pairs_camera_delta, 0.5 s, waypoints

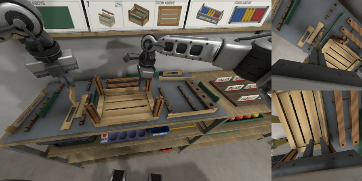R 25 -24 469, -15 72 68, -12 -70 70, 22. L -255 -25 353, -8 62 78, 86 -35 36, 5. Base. Camera 425, 0 -71 -70

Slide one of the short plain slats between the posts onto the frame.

R: position x=+157 y=+60 z=-44 rotation rx=+0.4 ry=+4.0 rz=-3.9 grip=+4 | L: position x=+69 y=-27 z=+9 rotation rx=+1.1 ry=+15.9 rz=+16.1 grip=-5 | base forward=+0 left=+0 turn_left=+0.0
